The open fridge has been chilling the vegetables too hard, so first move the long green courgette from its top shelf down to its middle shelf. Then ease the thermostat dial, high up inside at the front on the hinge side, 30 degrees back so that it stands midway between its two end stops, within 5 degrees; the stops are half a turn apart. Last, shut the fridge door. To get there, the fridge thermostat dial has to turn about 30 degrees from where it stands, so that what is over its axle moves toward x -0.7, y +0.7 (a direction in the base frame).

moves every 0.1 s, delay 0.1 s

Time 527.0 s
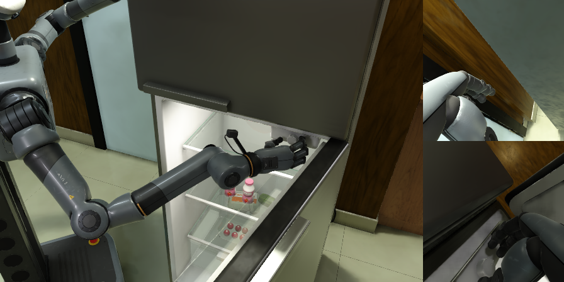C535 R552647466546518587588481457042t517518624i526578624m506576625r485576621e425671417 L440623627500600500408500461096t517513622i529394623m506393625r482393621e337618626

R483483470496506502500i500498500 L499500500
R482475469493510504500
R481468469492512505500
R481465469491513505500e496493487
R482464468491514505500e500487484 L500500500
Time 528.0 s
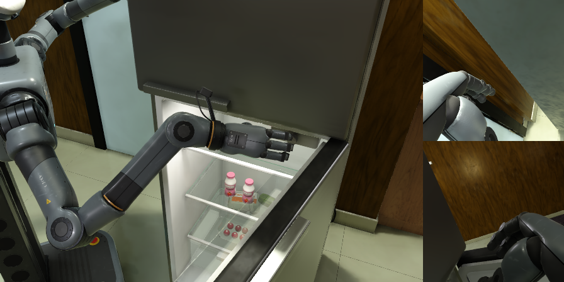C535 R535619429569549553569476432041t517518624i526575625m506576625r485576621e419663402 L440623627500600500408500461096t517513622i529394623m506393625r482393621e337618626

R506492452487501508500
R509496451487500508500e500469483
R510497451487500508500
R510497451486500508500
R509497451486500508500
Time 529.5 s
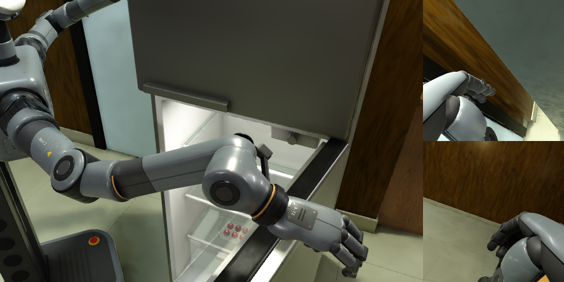C535 R549624354543590510580468449041t517518624i526575625m506576625r485576621e433620398 L440623627500600501408500461096t517513622i529394623m506393625r482393621e337618626

R504526497
R502517499
R500507500
hold
hold
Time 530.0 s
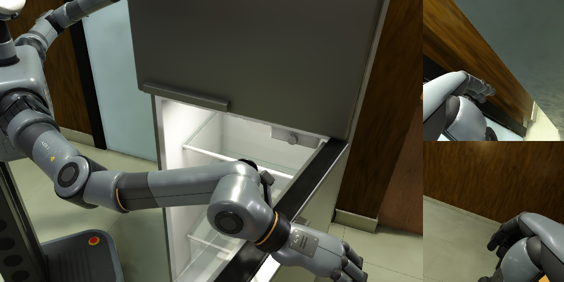C535 R550634352543590510580468449041t517518624i526575625m506576625r485576621e433624398 L440623627500600501408500461096t517513622i529394623m506393625r482393621e337618626

hold
R495500501500499501500t500503500i500498500m500497500r500497500
R488500501501496502500t500505500i500495500m500494500r500495500
R478500503502492503500r500495500e479501483
R469500506503489503500t500504500i500496500m500494500r500495500
R462501511504486503500t500504500i500496500m500494500r500495500
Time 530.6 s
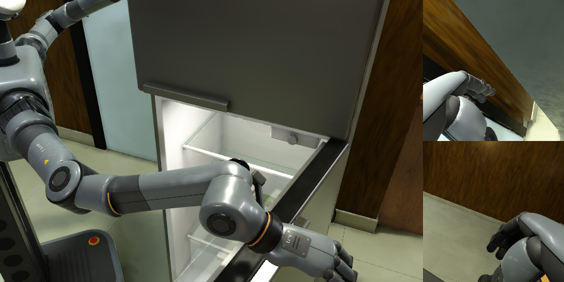C535 R545634353540591514583470453032t517522624i526571625m506571625r485571621e428625394 L440623627500600501408500461096t517513622i529394623m506393625r482393621e337618626

R458501517504483503500t499502500i500496500m500494500r500495500
R456501522503482501500t499501500i500496500m500494499r500495500
R457500524504482500500t499502500i500496500m500494499r500495500
R460501526505483500500t500502500i500496500m500495500r500494500
R462501529505484499500t500502500i500495500m500496500r500494500
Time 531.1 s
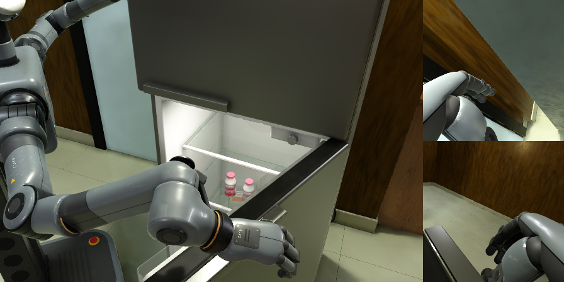C535 R523634363531590529594475478016t517531623i525566625m506562624r486564621e411634384 L440623627500600500408500461096t517513622i529394623m506393625r482393621e338618626

R464501532505484499500t500502500i500495500m500496500r501494500
R465500534505484499500t500502501i500495500m500495500r501494500
R467500536506485498500i500495500m500495500r501494500
R469501537507485498500t500503501i500495500m500495500r500495500
R471501538507485498500t501504500i500495500m500496500e487520506
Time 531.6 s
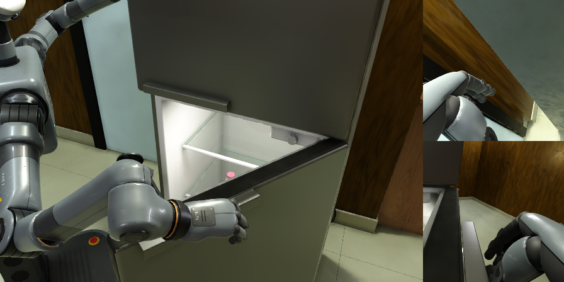C535 R504634380523586545596472504004t516536623i525558625m506555625r487555621e400649384 L440623627500600501408500461096t517513622i529394624m506393625r482393621e337618626

R473501539508486497500t501504500i500495500e488519507
R475501542509486497500t501501500i500497499m500499500
R477501543510487497500t501511496i499491497m500496498
R480501543510488496500t503522490i499486494m500493496
R483501543511489496500t504529485i499483492m500491495
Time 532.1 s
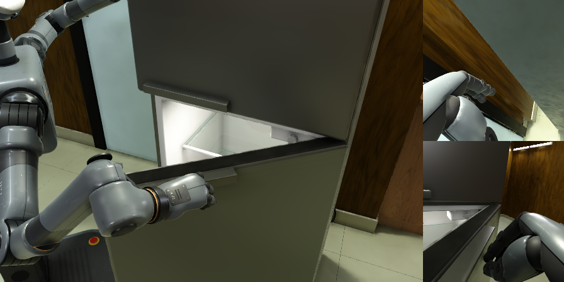C535 R489635403514577562591465523000t517541623i524553624m506551624r487552621e394661389 L440623627500600501408500461096t517513622i529394623m506393625r482393621e337618626

R486501544511489496500t504527487
R488501546511489495500
R491501547512491494500t504522490i499486494m500493497
R493502548513492494500t503514493i499491496m500496498
R495502547513492494500t501506497i500496498m500498499
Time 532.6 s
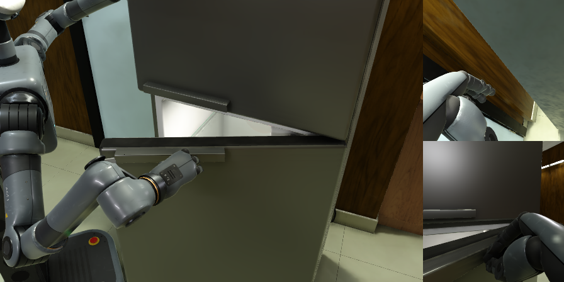C535 R481635428507561579581451531000t516545622i524552624m506550624r487552621e391674399 L440623627500600501408500461096t517513622i529394623m506393625r482393621e337618626

R498502546513492494500t500498500i500499500m500501500
R501501544512493494500t500497500i500501500e502516522
R502502540511494494500
R503502534510495494500
R503501530509495495500i500499500
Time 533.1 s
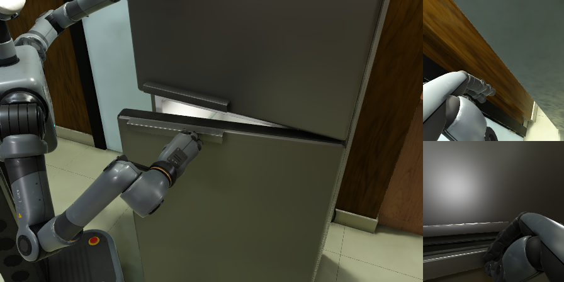C535 R480635453501541591570435529000t516542622i524554624m506551624r487552621e392684412 L440623627500600501408500461096t517513622i529394623m506393625r482393621e337618626

R504501526508496495500t500501500
R505502523508497495500
R504502520507497495500
R504501518505497496500
R504500514504498497500i500499500m500499501
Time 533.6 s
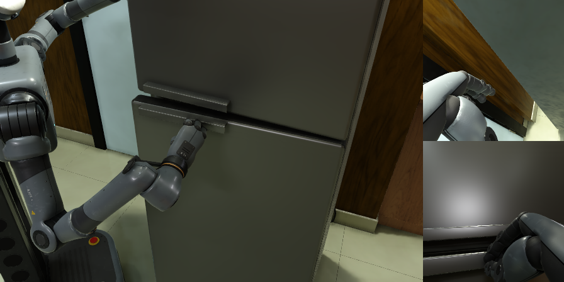C535 R482635467497526596561424523000t516541622i524553625m506551624r487552621e395689423 L440623627500600501408500461096t517513622i529394623m506393625r482393621e337618626

R503500510503499497500m500499500
R502501506502499498500
R501501504t499502500i500498499
R500500502
hold
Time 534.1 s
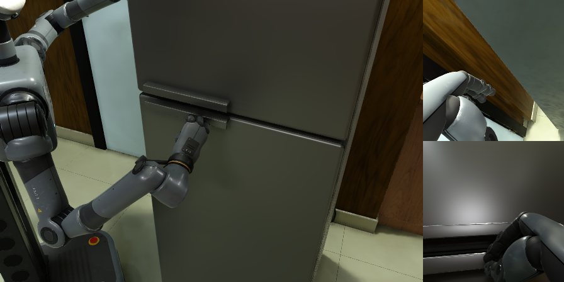C535 R483636473495521598557421520000t516541622i524553625m506551624r487552621e397690428 L440623627500600501408500461096t517513622i529394623m506393625r482393621e337618626

hold
hold
hold
Ri500498500
hold
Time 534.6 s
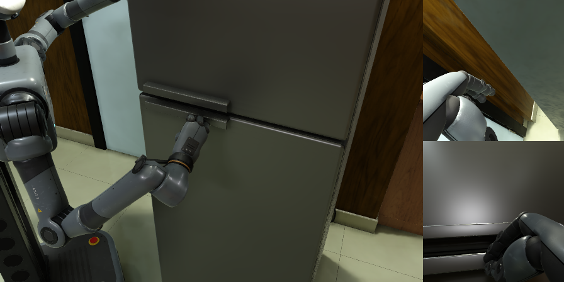C535 R483635473495521598557421520000t516542623i524553624m506551624r487552621e397690428 L440623627500600501408500461096t517513622i529394623m506393625r482393621e337618626

hold
Ri500498499
hold
hold
R499502497
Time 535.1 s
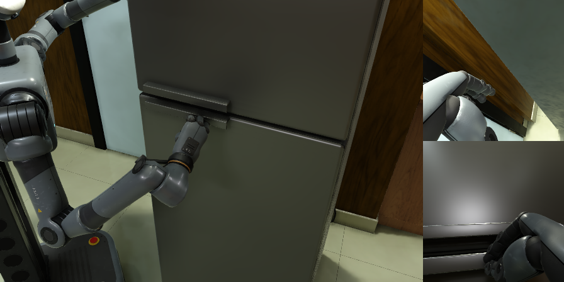C535 R483635473495521598558421520000t516542623i524553625m506551624r487552621e397690428 L440623627500600501408500461096t517513622i529394623m506393625r482393621e337618626

R497503493t500496501i500504501m500505501r500506501
R493506487501500500500t499481502i501515502m500520502r499515501
R490508481501501499500t499472501i503531501m500533502r498526501
R488509475502501499500t500471500i502524500m500524500r498526499
R486508471503502500500i502516498m500512498
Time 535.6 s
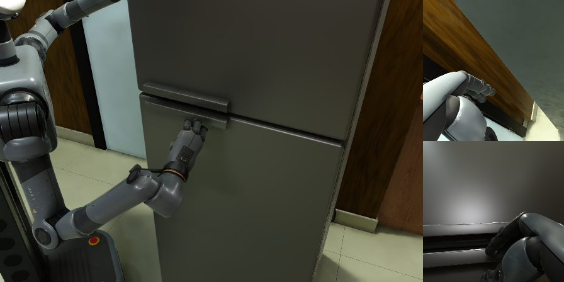C535 R480638466496520598557420519036t515522625i526574627m506575627r485571623e393691427 L440623627500600501408500461096t517513622i529394624m506393625r482393621e337618626

R485507469504503500500t501491499i501507498m500506498r499510499
R485505470505503499500
R488504477504502499500r500502500
R492503485502501500500t501500500
R497502493
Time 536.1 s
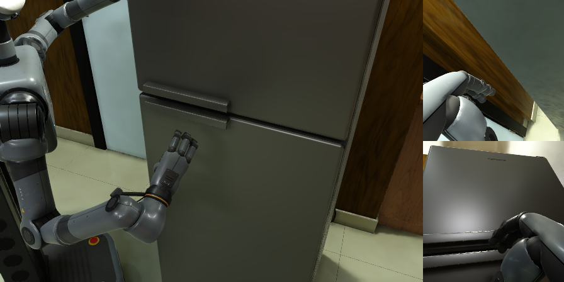C535 R473641451501513599557419510060t516509623i527585624m506585625r484585621e384692428 L440623627500600501408500461096t517513622i529394624m506393625r482393621e337618626

hold
hold
hold
hold
hold
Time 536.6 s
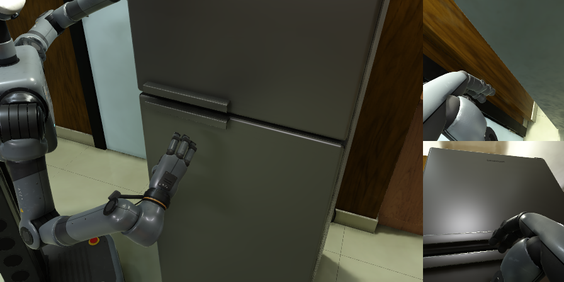C535 R472642450501513599558419510060t517509623i527585624m506585625r484585621e384692428 L440623627500600501408500461096t517513622i529394624m506393625r482393621e337618626

hold
hold
hold
hold
hold
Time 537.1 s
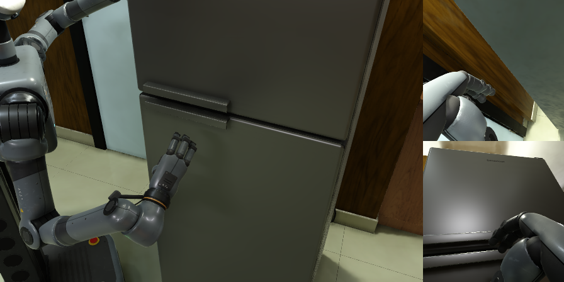C535 R472642450501513599558419510060t517509623i527585624m506585625r484585621e384692428 L440623627500600501408500461096t517513622i529394623m506393625r482393621e337618626

done
